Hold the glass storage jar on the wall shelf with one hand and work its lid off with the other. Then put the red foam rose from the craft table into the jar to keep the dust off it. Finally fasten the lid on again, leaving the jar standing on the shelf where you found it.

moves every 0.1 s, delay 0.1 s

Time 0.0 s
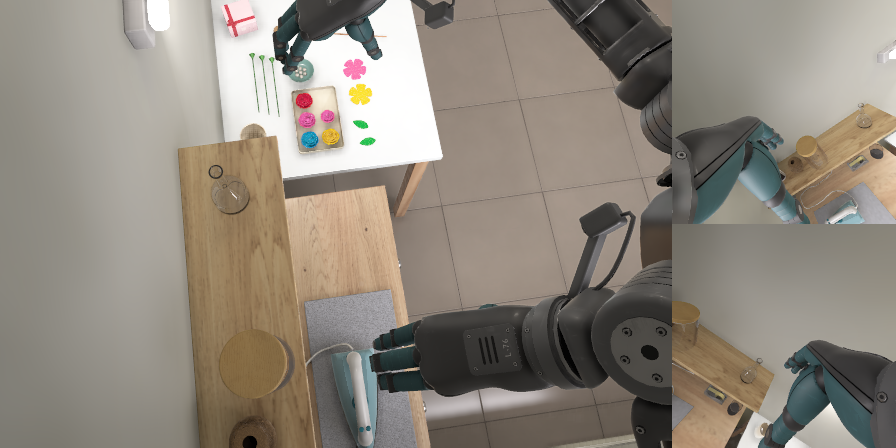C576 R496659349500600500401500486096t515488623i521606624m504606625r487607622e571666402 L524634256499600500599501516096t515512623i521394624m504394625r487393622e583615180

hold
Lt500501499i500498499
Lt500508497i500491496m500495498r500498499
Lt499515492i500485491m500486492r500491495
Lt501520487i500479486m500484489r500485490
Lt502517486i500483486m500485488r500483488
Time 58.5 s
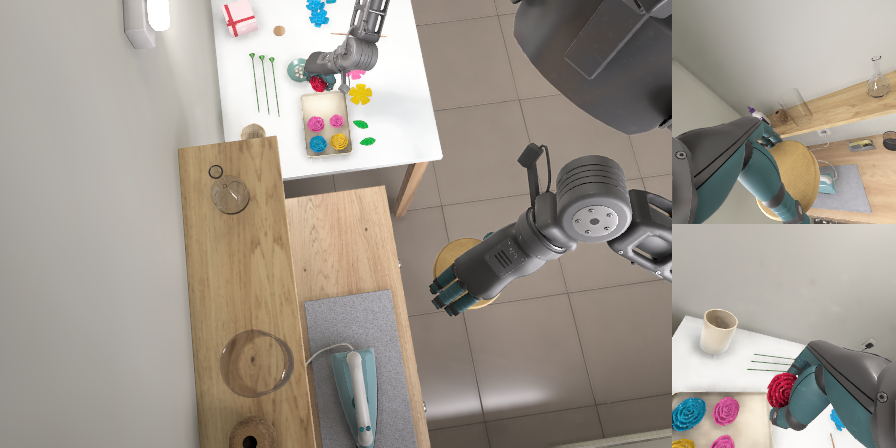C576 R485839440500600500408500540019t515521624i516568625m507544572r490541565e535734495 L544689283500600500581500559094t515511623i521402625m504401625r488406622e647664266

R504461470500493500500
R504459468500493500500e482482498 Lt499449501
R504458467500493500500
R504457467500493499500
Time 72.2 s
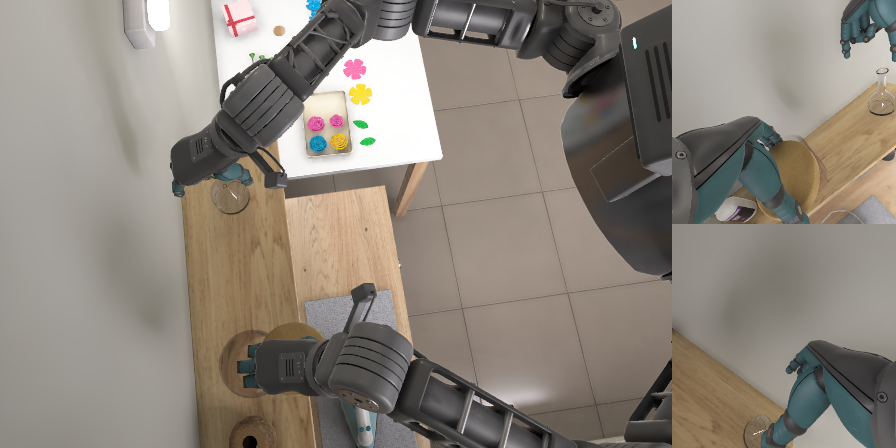C576 R451694317500600500402500481061t515495624i515598626m506544574r490541566e517686391 L480694253503600502600497504093t515510624i521402625m504401625r488406622e585669217

L463505497500505501500
L476503498500504500500
L489501499
L496500500
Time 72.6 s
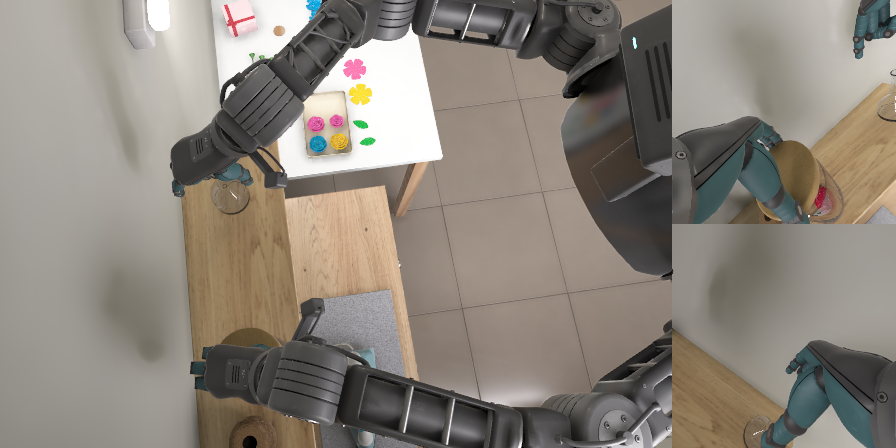C576 R451694317500600500402500481061t515495624i515598626m506544574r490541566e517686391 L466697252504600502600496497093t515510624i521402625m504401625r488406622e574673231

L499500500500500501500
hold
hold
hold
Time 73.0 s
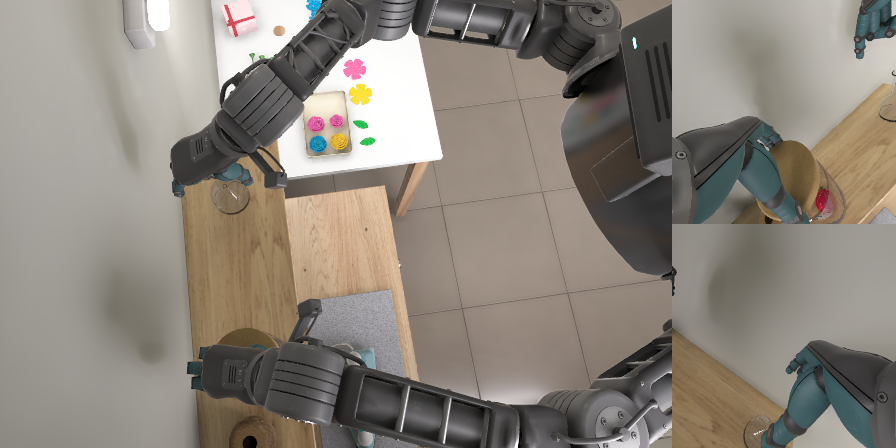C576 R451694317500600500402500481061t515495624i515598626m506544574r490541566e517686391 L466697252503600502600497497093t515510624i521402625m504401625r488406622e573673232

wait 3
R501501499
hold
R500500500
hold
L500500500
R504500500 L501505500
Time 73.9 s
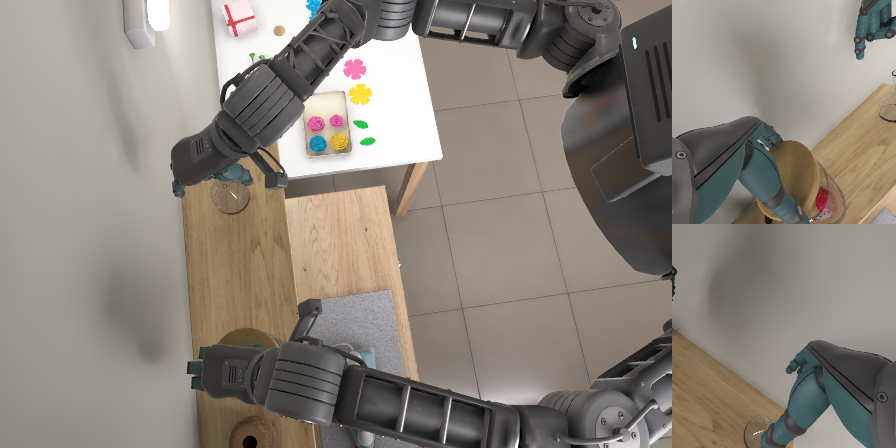C576 R451694316500600500402500481061t515495624i515598626m506544574r490541566e517686391 L466697252503600502600497497093t515510624i521402625m504401625r488406622e573673232

R510500501 L501511500499499500500
R517500503 L501516500
R524500504 L500517500499500501500
R531499505 L500514499
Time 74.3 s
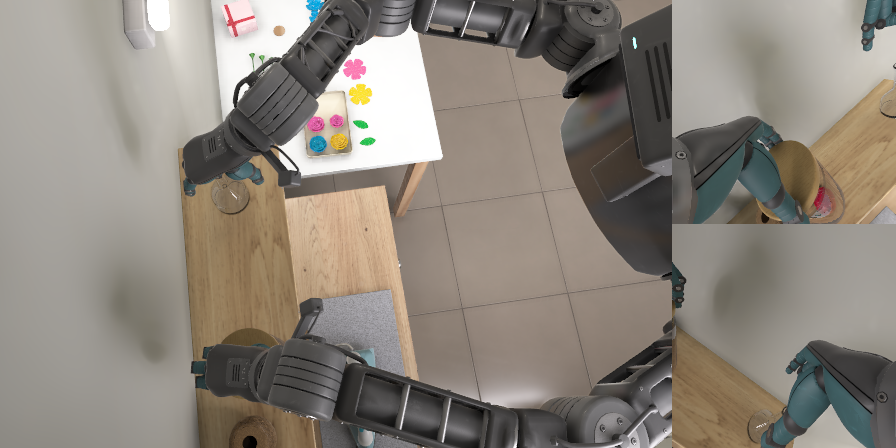C576 R458694317499600500402499481061t515495624i515598626m506544574r490541566e517687395 L466702252503600501600497498093t515510624i521402625m504401625r488406622e574675229

R537499505 L500510500
R539498506 L500507500
R540499506e503501515 L500507500
R539499505e503499513 L500507500
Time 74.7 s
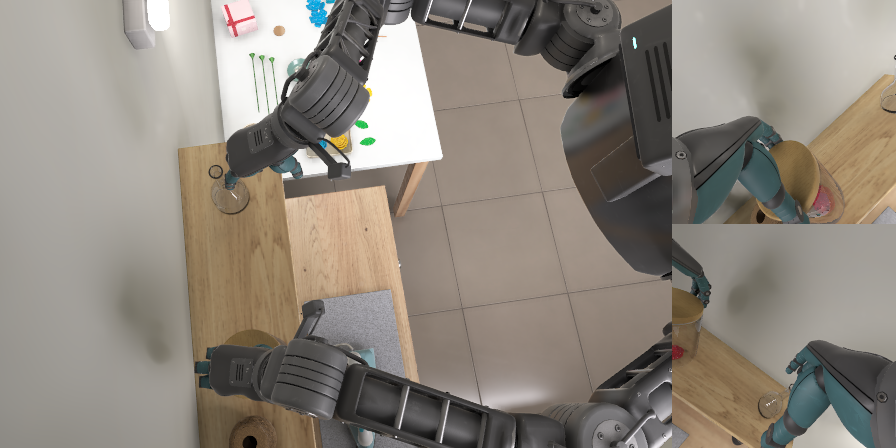C576 R472693320499600500402499481061t515495624i515598626m506544574r490541566e517689400 L466706252502600501600498497093t515510624i521402625m504401625r488406622e575677228

R538499505e504494513 L500507500
R534499505e506487515 L501508500
R528499505e506486513 L501510500
R520500503e505488509 L501512500
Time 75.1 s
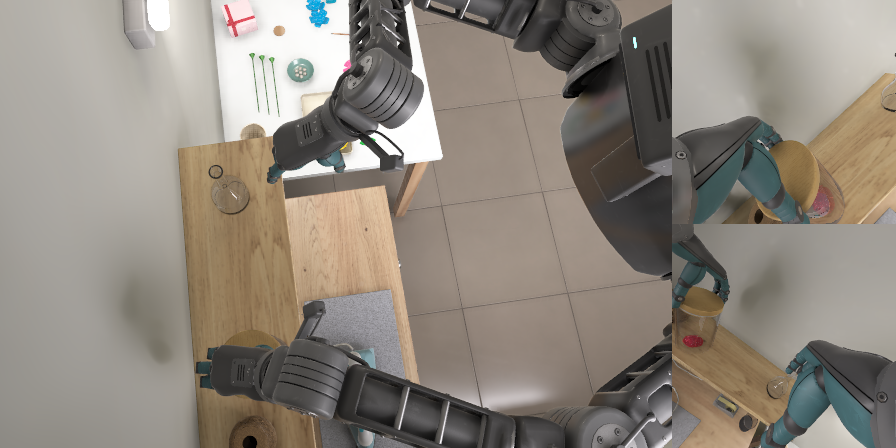C576 R487693322499600500402499482061t515495624i515598626m506544574r490541566e519686407 L466707252501600501600499497094t515511623i521402625m504401625r488406621e575677227

R513501502e503493505 L501514500
R507500501e502495503 Lt502446500m500518499r500507500
Re501497501
hold
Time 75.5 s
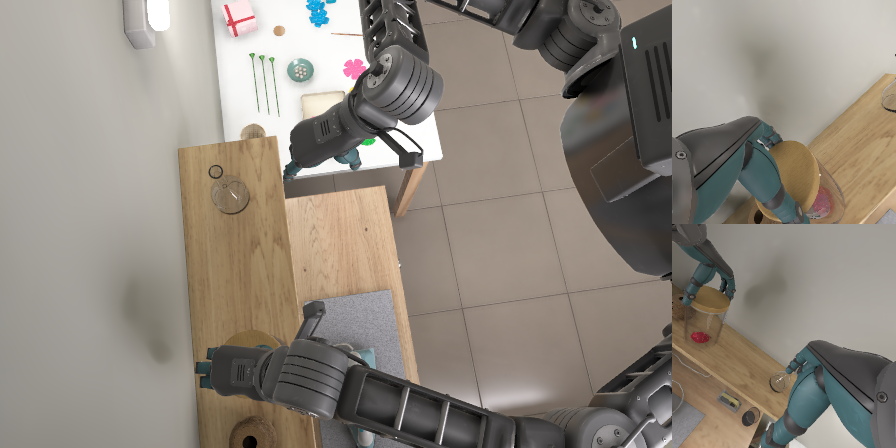C576 R491693322499600500402500482061t515495624i515598626m506544574r490541566e521683410 L466707252501600501600499497094t515511623i521403625m503402625r487406621e575678226

Li499532499r501508501
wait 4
R502501501
hold
hold
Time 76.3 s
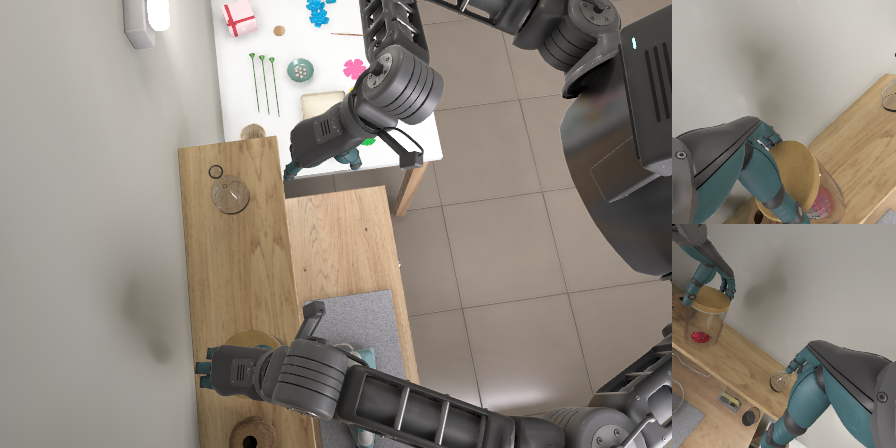C576 R492693323500600500402500481061t515495624i515598626m506544574r490541566e521682410 L466707252501600501600499497094t515511623i521403625m503402625r487407622e575678226

hold
L501509500t500473504i500516501m501509500r500503500
L501504500t499500500i500500501m500501500r500500501
R501500500 L501502500t500502499i500498500m500498500r500498500
L501500500t500504497i500496500m500496500r500496500
